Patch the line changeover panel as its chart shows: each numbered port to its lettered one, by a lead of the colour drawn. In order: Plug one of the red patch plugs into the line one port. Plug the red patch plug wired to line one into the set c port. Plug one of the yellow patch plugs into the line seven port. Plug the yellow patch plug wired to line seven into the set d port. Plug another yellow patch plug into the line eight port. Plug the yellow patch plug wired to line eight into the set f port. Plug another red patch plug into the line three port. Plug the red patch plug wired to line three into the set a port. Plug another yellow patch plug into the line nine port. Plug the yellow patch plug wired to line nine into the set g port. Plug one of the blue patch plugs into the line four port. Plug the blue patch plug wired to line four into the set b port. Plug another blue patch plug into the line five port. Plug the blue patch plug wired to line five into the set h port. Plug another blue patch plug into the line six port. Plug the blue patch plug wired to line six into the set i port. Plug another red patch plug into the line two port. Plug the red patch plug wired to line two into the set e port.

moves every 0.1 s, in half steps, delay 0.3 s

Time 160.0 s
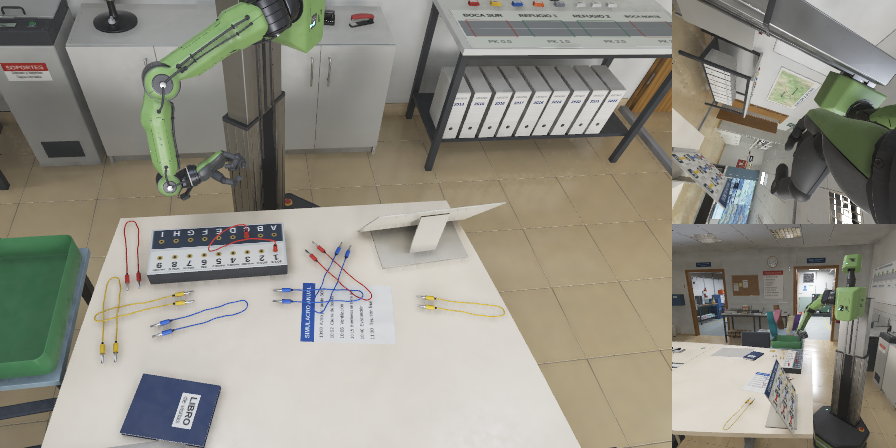C551 R456761505598513485518471594013t517527606i518567608m506543574r490540566e403694517

B500500576
B500500575
B500500573
B500500569
B500500563
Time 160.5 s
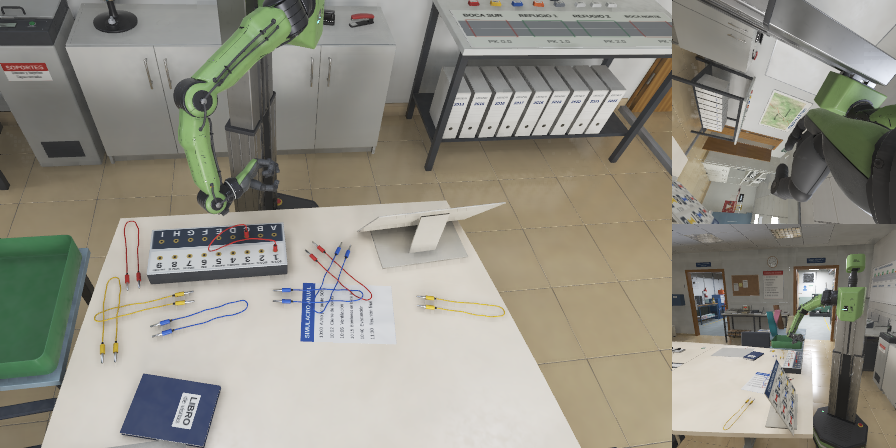C551 R484761504598513512493471595013t517527606i518567608m506543574r490540566e430694502

B500500555
B500500545
B500500534
B500500522
R497500500 B500500510
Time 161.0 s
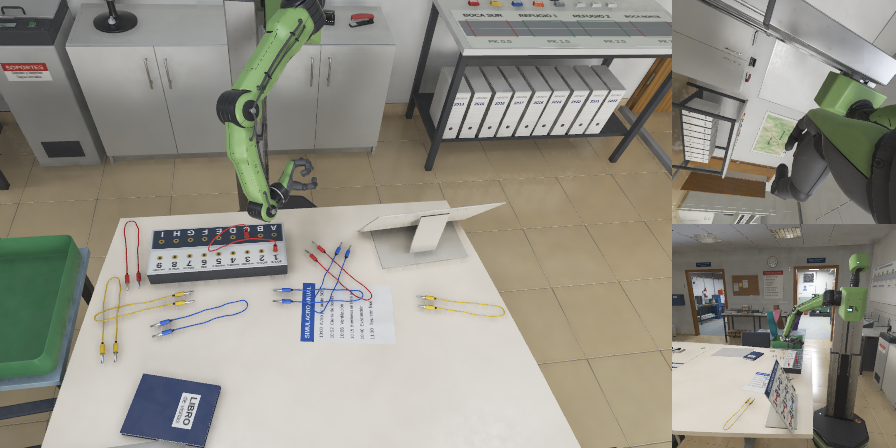C551 R509761511592513536469471590013t517527606i518567608m506543574r490540566e457694495

B495500502
B484500499
B470500499
B458500500
B449500500
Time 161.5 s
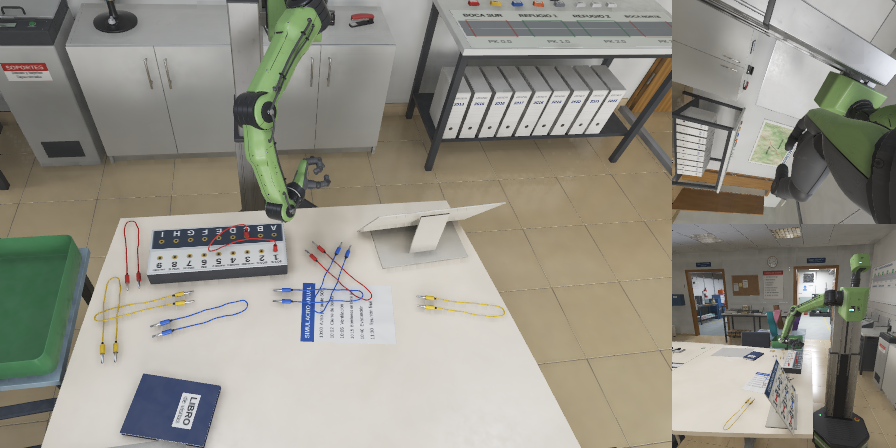C551 R516761514589514543462471588013t517527606i518567608m506543574r490540566e465694494

B442500500
B439500500
R500500500 B440500500
B443500500
B448500500
